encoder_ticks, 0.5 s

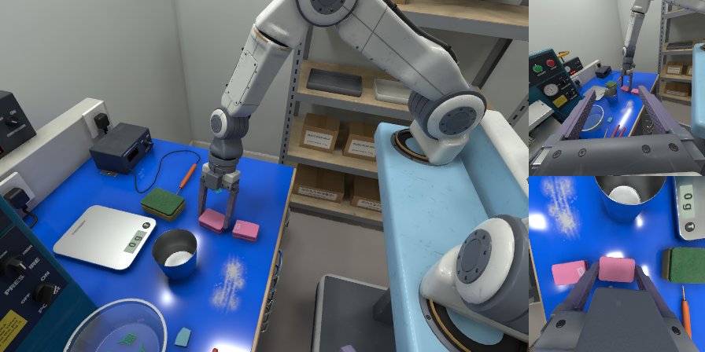R joints -12 51 105 52 23 -113, 716 -18 789, 8 33 -94, 97 -23 0, 65. L joints 77 25 126 47 96 14, 494 327 1081, 57 -79 -23, -82 -55 -13, 80. Torso joints 693. Camera 533 380 1344, 12 -72 -69, -97 -23 7
1913,2632,3247,2637,2309,762,65,2927,2334,3484,2585,3143,2202,80,693

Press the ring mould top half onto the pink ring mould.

1914,2634,3246,2641,2309,758,80,2927,2334,3484,2585,3143,2202,80,693
